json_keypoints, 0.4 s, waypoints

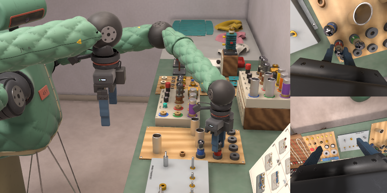R 508 -539 347, 0 0 -100, 0 100 0, 110. L 826 -230 48, 0 0 -100, 60 80 0, 30. Base. Camera 676 -1408 793, -8 90 -42, 100 7 -3
{"right": {"points": [507.9, -539.3, 466.8, 507.6, -604.2, 346.7, 507.6, -474.2, 346.9]}, "left": {"points": [826.5, -230.4, 167.8, 841.4, -210.3, 47.8, 811.0, -250.3, 47.9]}, "base": [0.0, 0.0, 0.000]}

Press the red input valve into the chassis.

{"right": {"points": [507.7, -538.9, 467.0, 507.5, -603.8, 347.0, 507.6, -473.8, 347.0]}, "left": {"points": [826.2, -229.9, 177.3, 832.2, -221.8, 57.3, 819.8, -238.1, 57.3]}, "base": [0.2, -0.3, 0.000]}
